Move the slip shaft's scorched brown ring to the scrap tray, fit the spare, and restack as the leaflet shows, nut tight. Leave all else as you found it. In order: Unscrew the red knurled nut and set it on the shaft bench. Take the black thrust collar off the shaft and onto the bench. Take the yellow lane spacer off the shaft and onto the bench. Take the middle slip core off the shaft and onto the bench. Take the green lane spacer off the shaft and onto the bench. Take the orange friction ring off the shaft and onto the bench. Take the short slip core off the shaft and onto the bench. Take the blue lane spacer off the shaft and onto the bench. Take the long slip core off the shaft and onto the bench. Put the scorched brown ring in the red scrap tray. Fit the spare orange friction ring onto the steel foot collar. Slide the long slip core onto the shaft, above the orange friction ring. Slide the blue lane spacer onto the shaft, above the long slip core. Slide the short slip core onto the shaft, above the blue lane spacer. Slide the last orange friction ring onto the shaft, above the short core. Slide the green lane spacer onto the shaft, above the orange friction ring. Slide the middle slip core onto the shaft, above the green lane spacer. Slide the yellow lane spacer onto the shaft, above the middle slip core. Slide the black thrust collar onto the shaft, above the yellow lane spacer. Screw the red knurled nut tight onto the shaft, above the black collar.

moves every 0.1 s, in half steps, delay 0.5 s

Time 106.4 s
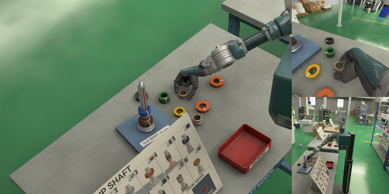C547 R505843574468586462424500565028t516517624i515577625m507544568r490542558l478541553e615771589

R500482498r500500501
R498454496
R485436487502496500500t500495500i500505500
R464432470500490500500
R445438456500482500500
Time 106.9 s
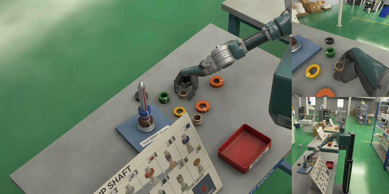C547 R505843574468586461424500565029t516516624i515577625m507544574r490540565l479539559e615771589

R431444446500478500500
R426448439500476500500
R424450437500476500500e418494503
R424452435500476500500
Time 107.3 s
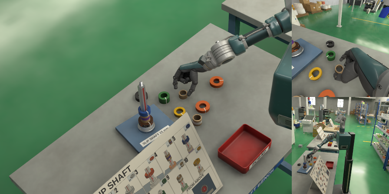C547 R503835573468587462423500564031t516515624i515579625m507544574r490540566l479539560e615768591

R426456431500478500500
R440470430502484500500
R458486435
R477496452
